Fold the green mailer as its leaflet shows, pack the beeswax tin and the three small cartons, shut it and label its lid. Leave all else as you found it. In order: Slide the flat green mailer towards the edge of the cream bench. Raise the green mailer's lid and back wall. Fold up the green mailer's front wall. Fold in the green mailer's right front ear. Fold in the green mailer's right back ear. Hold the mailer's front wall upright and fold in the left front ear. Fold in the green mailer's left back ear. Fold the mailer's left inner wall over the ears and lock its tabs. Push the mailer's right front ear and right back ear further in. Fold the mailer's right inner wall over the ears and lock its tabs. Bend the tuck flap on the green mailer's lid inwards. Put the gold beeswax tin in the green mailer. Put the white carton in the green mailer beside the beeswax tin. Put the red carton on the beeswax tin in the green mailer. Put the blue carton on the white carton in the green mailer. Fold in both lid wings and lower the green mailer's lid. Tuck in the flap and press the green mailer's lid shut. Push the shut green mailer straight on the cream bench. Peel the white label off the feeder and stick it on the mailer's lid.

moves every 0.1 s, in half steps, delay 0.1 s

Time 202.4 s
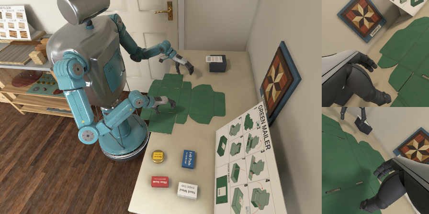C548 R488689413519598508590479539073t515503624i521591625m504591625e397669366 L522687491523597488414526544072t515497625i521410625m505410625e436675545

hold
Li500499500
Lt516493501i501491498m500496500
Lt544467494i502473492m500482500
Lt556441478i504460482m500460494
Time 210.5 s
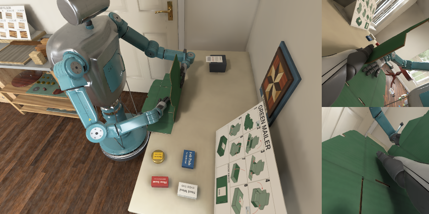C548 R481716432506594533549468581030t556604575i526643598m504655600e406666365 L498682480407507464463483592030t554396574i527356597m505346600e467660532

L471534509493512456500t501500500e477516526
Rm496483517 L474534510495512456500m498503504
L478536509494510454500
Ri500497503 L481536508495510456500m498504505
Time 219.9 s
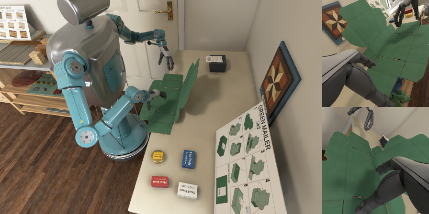C548 R475686424510599509573486567096t518489623i521606624m505606625e402658354 L488684513483596476434507574096t516512623i521399626m504393625e422658579

R511498536517522472500t498515501i500489501m500488500 L510506424512524486500m500505500
R512498546522530464500t499513501i500487501m500489500 L514506402518532482500t500497501i500500499m500501500
R511498549526532461500t500510500i500488500m500488500 L515506397517534480500t500492502i500503501m500502500
R502500554526532461500t500510500i500488500m500488500 L512506396515534481500t500499500i501500500m500501500e577528424
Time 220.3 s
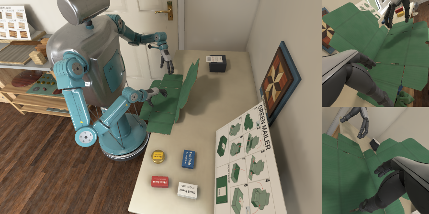C548 R478686432531593518578464551076t515504625i521593626m505595625e391669365 L490686497489599488448505586094t515508624i521400625m504397625e438662570

R490502557525528459500t500510500i500489500m500488500 L512506396515534481500t500496501i500503501m500503500e570526414
R460506562521520460500t500511500i500489500m500488500 L512506396515532481500t500503499i500499499m500501500
R430510565518508463500t500509500i500488500m500488500 L513508398515532481500
R412512567515500466500t500499500i500499500m500499500 L512514402515532481500
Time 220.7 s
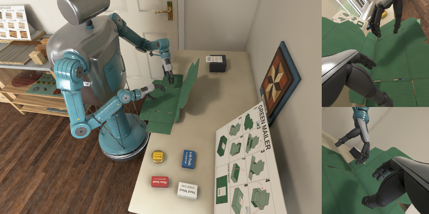C548 R474686445559577525571436530050t515515625i521579626m505580626e365676388 L493687476501600501471500596089t515505625i521401626m505400625e452666551

R407514566513496469500t500508498i500493499m500496499 L512520409514530483500
R413532550512490471500t500501500i500497500m500496500 L512530436509520489500
R421556528511484476500t500504500i500496500 L511536467504510493500
R451578519511490480500t500504500i500497500m500498500 L511542488
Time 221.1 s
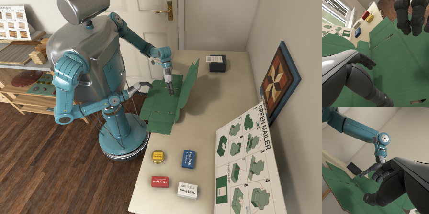C548 R455691457573559534553419526039t515520624i521573625m505574625e344668402 L496693460512599509489493599092t515507624i521400625m505399625e458666539

R487588521508502485500t501515497i499490498m500496499 L509546495
R505562515505506490500t500501500i500501500m499500500 L510546499
R504524507i500503500 L510544499500500500500
L506534500
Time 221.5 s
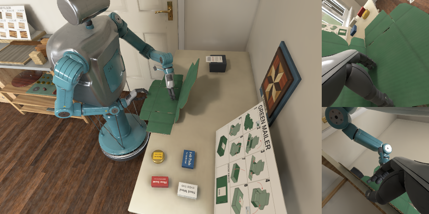C548 R452705461578550537545413522028t516527624i521568625m504572625e347670411 L498700458514599507490494599091t515507624i521401625m505399625e456667538

R502502499
Rt500498500
Li499497500
Li499496500
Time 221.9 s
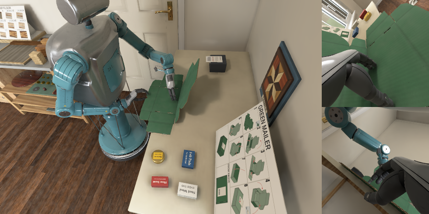C548 R452705461578550537545413522036t515522624i521572625m504573625e347670411 L499701458514599503491498600091t515507624i522402626m505399625e456667539

hold
R506500498 Li499495499
R507500496 Li499495498
hold
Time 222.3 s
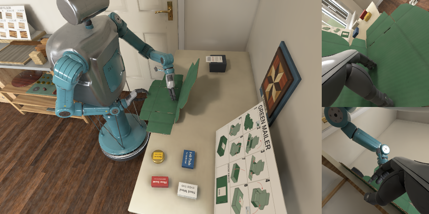C548 R452705461578550537545413522037t515521624i521572625m504573625e347670411 L499701458514599503491499600091t515507624i521401626m505399625e455667539

hold
Li500496498
Li500497499
R513498500500502500500 Lm499501500
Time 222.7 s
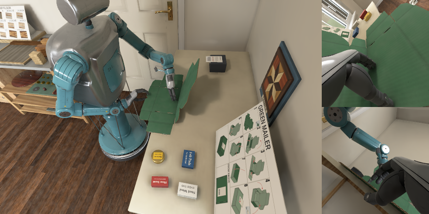C548 R452705460578550537545413522037t515521624i521572625m504573625e347670411 L499701458514599503491498600092t515507624i520399625m505400625e455667539

R537496499500508500500
R552486499499512502500
R539466498499508504500 Li501498500
R522448497498504507500 Li501499500m500500501
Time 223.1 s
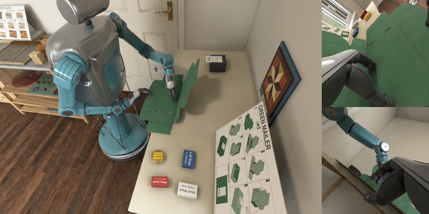C548 R459702460580551533547414520037t515521624i521572625m504573625e350671414 L499701458514599503490498600092t515506624i520399625m504400625e455667539

R520440496497502509500
R532440494497502509500t500502500
R544446493498500507500t500505499 Li501500500m500501501
R555454489498500507500t499508499 Li502502501
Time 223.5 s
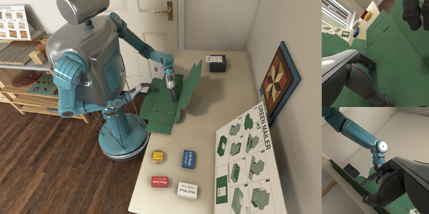C548 R464691460577557530553418521044t517514625i521573625m504573625e352673410 L499701458515599503490498599094t515507624i520397624m504399625e456667539

R565464486497500505500t498511499
R567478486497500505500t497504499i500496500m500495500 Li502504501m501502500
R560498486497500503500t497502500 Lt502500500i503504501m501503500
R550512487497500505500m500495500 Li503505501
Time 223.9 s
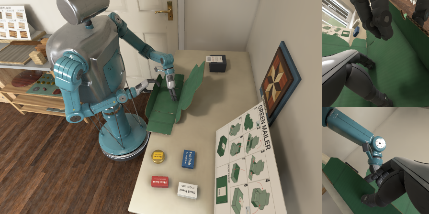C548 R475685458573561530557421522044t519512625i521571625m504571625e364678404 L500701458515599503489498599094t514506624i520397624m503398625e455667539

R540524488496500507500t496503500i500496500m500495500 Lt501500500i503506502m501504501
R531530491493500512500t495503500i500496500m500495500 Lm502504501
R521534494490500522500m500495500 Li503507502
R513532496486500529500i500496500m500495500 Lm502505501
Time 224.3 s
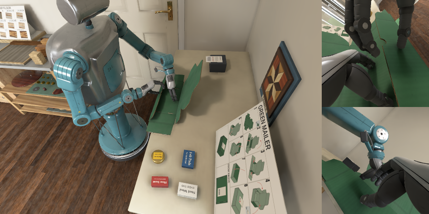C548 R482689456568567528563426524036t520514625i521566625m504564625e372680401 L500701458515599503489498599094t516506624i520397625m503398625e455667539

R507528496483500534500i500496500m500495500 Li503508502m502505502
R506528494481500541500t496494500i500496500m500494500
R510530491480500546500i500496500m500494500e577504479 Li503509503m502505502
R503524491482496543500t497505500i500498500m501497499e582500469
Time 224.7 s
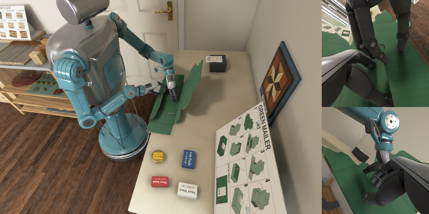C548 R482692455549585520579447531033t517515624i521564626m503562627e384681397 L500701457515599503489498599093t516506624i521398625m504399625e455668539

R482512495485488532500t500519497i499491497m501493496e560496463 Li503509502
R465500500487480525500t501522497i499488496e538492467 Li503509502m501505501
R456490507487474525500t500510498i499490497m500491496
R452486513483472528500t500497501i500502501m501489497 Li503509501
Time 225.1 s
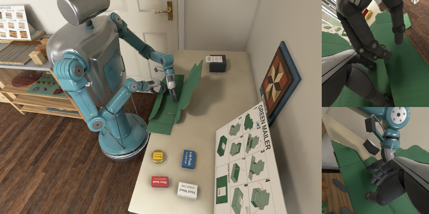C548 R478690455531594515583466544016t516531622i521556623m503568627e395679390 L500701457515599503489499599092t516507624i521399626m504400625e456668539

R448492514480472531500
R452496513479474534500
R461482510479478534500t500501500i500498500m501492499e577484512 Li503510502
R476466497480484529500t500502500i500500501m500495499e596468498
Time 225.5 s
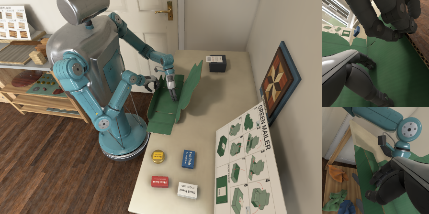C548 R467686457509599506578490562018t516526624i521557624m504561626e408677391 L500701457515599503489499599092t516507624i521399625m504400625e455668538

R496458472482496524500t500493501i501511502m500508501e591458476
R514464443488508516500t499480501i501527502m500523502e560464465
R524478420494516508500t499475500i500532500m500534500 Li503511502
R526492406499518502500t500481500i500524499
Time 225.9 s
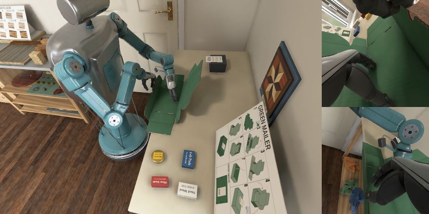C548 R466678449495600495578507563041t515516625i522574627m504571627e420671384 L500701457515599503489499599092t516507624i521399625m504400625e456668538

R527496404502518499500 Li503511503
R527498404502520499500 Lm500503501
R525498404500520500500t500499500 Li502512503
R525498403499518498500i500501500
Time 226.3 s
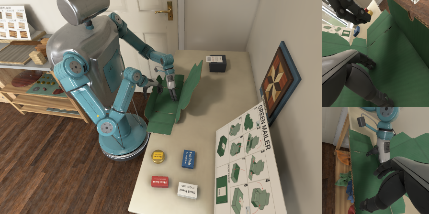C548 R471677429494600497586507551074t515502624i521591625m504592625e414668372 L500701457515599503489499599092t516507624i521399625m504400625e456668539

R525500403499516498500
R527506404501514498500
R529516403503510495500 Li503512502
R528524401502504493500
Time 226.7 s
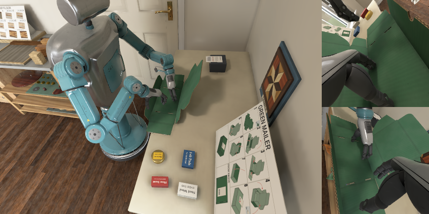C548 R476678408496600498591505541075t515502624i521592625m504592625e405664361 L500701457515599503489499599092t516507624i521399625m504400625e456668539

R528528399
R524524415501500496500 Li503513502
R515514454
Lm501502500
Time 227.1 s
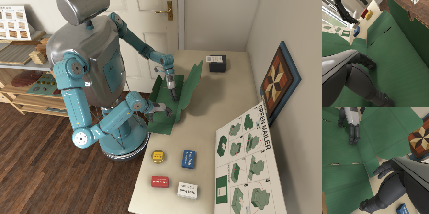C548 R481682389499600500591501541075t515502624i521592625m504592625e398660354 L500701457515599503489499599091t516507624i521399625m504401626e456668538

hold
hold
hold
hold
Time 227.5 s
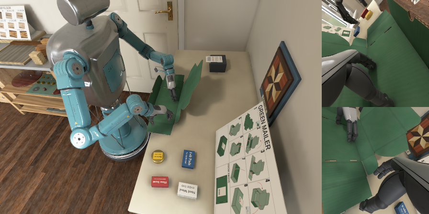C548 R481683389500600500591500541075t515502624i521592625m504592625e398660354 L500701457515599503489499599092t516507624i521399625m504401625e456668538

R501502502 Li503514502m500501500
hold
R501502502
Li503515503
hold
R501502502500502500500 Lm500501501
R482524518499516509500
R459554538494534521500 Li503516503
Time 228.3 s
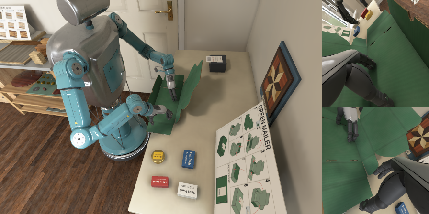C548 R481683390499600499592501539075t515502624i521592625m504592625e397661356 L500701457515599503489499599092t516507624i521399625m504401625e456668538

R444564550494544527500e488544550
R440560552495548525500 Lm500500501
R450544549496548516500
R465526548497546509500 Lm500499500
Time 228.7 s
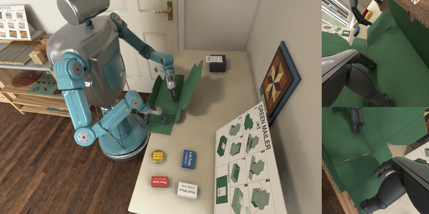C548 R468696400482598499598518507075t515502624i521592625m504592625e394670367 L500701457515599503489499599091t516507624i521399625m504401626e456668538

R489512547499542502500
R515504541499538498500
R540500515497534490500 Li503516502
R559500488495528483500
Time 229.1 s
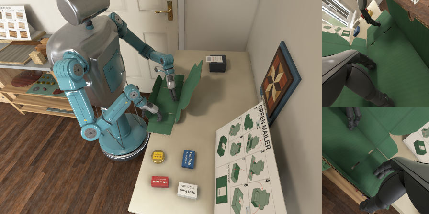C548 R467698409482598504596519477075t515502624i521592625m504592625e397675378 L500701457515599503489499599092t516507624i521399625m504401625e456668538

R569500494494518479500 Li503517502m500499500
R569502514494508481500
R560504540495500485500 Li503517503
R552506555496496489500 Lm500498500
